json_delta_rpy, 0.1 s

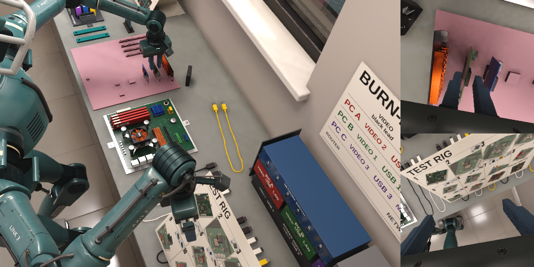R 446 -401 363, 17 -1 -98, -3 -100 0, 110. L 530 356 60, 0 0 -100, -99 -17 0, 20. Base. Camera 296 -757 1170, 23 55 -80, 96 -25 11

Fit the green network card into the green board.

{"left": {"position": {"x": 0.8, "y": 0.2, "z": -1.2}, "rotation": {"roll": 0.0, "pitch": 0.1, "yaw": 0.5}}}
